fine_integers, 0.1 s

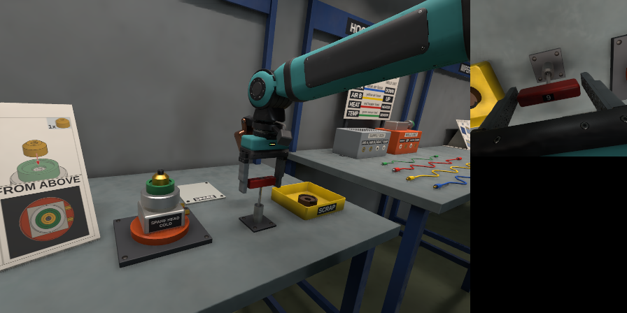R 489 198 105, 0 0 -100, -29 96 1, 94. Camera -12 402 306, 94 -25 -24, -24 -97 7
48932,19833,10521,4538,-31054,-77,9409

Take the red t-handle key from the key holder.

48931,19844,10515,4608,-31036,-73,6827
